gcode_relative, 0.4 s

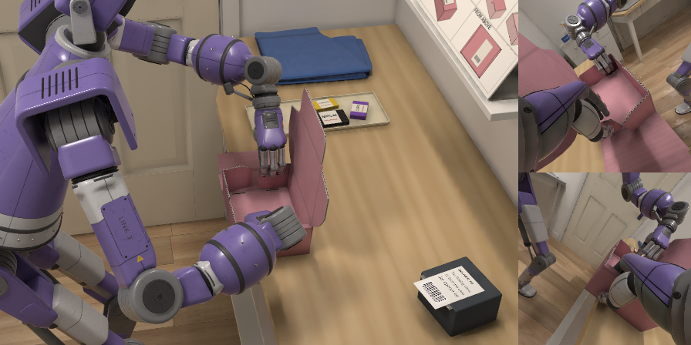R 383 -119 777, -2 16 -99, -11 98 16, 3, tips 15 42 123, 20 60 124, 5 60 123, -13 58 120. L 448 112 820, -2 -1 -100, -3 100 -1, 19, tips 15 -31 124, 21 -64 125, 4 -65 125, -13 -65 122. Base. Camera 143 -1427 2023, 15 78 -61, 98 -18 0

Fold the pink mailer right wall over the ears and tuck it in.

T1 G91 G1 X0.0 Y0.0 Z0.0 A0.0 B0.0 C0.0 S0.0
T2 G91 G1 X1.0 Y-0.5 Z-13.9 A0.0 B0.0 C0.0 S10.5
T2 M100 (thumb) 0.3 -5.0 -0.2
T2 M100 (index) -0.2 4.5 0.0
T2 M100 (middle) 0.0 3.9 1.0
T2 M100 (ring) 0.0 2.2 0.0
